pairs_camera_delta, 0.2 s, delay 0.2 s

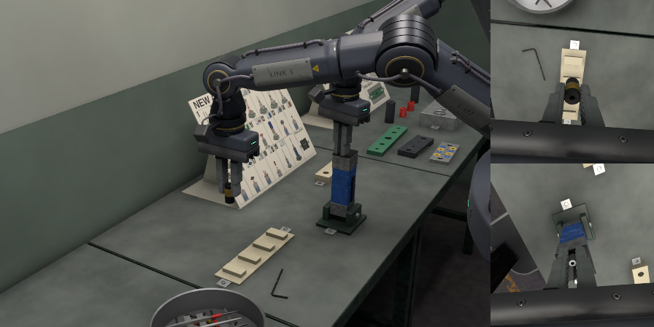R 219 -33 1345, 2 92 40, -67 -29 68, 9. L -30 48 1149, 2 91 41, -83 -21 51, 18. Base. Camera 721, -2 -91 -41

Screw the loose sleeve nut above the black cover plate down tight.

R: position x=-2 y=-1 z=+4 rotation rx=+0.6 ry=+34.2 rz=+15.1 grip=+15 | L: position x=+0 y=+0 z=+0 grip=-6 | base forward=+0 left=+0 turn_left=+0.0
